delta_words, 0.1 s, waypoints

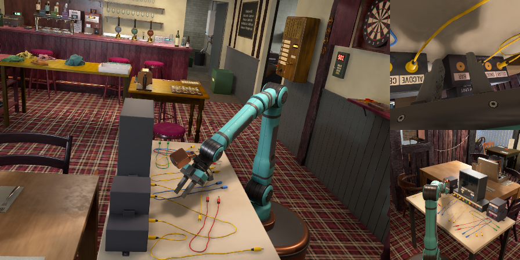R 21 691 1218, -50 72 -47, 69 1 -73, 32. Camera 767, 4 32 95, 99 -12 0

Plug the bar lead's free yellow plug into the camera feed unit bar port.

R right 41 down 2 near 12 tipaway 2 ccw 18 tipright 2
